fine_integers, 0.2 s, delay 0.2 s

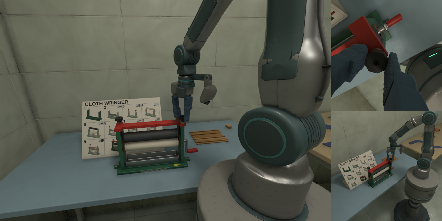R 311 192 238, 0 0 -100, -57 -82 1, 30. Base. Camera -294 220 481, 94 8 -33, 8 -100 -2
31133,19150,23772,29913,-9420,-29,3035,0,0,0

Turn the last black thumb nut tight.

30500,20403,23755,22475,-21852,-28,2263,5,0,0
